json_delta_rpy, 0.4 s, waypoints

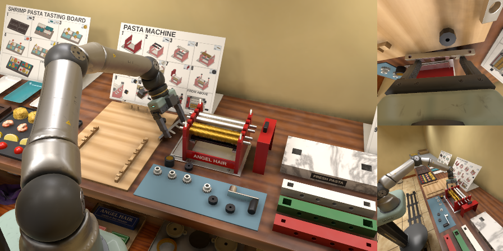R 662 21 29, -11 -48 -87, 99 -16 -3, 98. Base. Camera -286 -372 777, 76 28 -59, 35 -94 2

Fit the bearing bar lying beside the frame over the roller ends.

{"arm": {"position": {"x": -6.6, "y": 28.8, "z": 44.3}, "rotation": {"roll": 10.9, "pitch": -19.0, "yaw": -19.9}, "grip": 0.80}}
